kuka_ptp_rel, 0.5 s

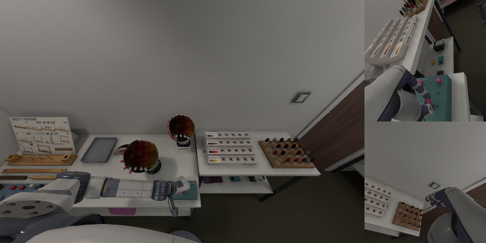R joints 150 71 -104 93 98 -98 22, 456 -427 775, 0 0 -100, 100 0 0, 96, tips 15 -12 123, 21 106 124, 4 106 125, -13 107 122, -28 104 102. L joints 24 41 -83 105 1 -35 46, 345 58 80, 3 -6 -100, -69 72 -6, 0, tips 15 -35 125, 16 -57 126, 7 -44 65, -10 -42 58, -22 -41 53. Torso joints 890. Base. Head 13 44. Camera 130 19 855, 70 17 -70, 23 -97 0

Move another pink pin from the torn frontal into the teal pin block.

L: PTP_REL {A1 -0.32, A2 -0.38, A3 0.10, A4 -0.98, A5 -0.33, A6 0.63, A7 0.04}
L: GRIP(0.0)
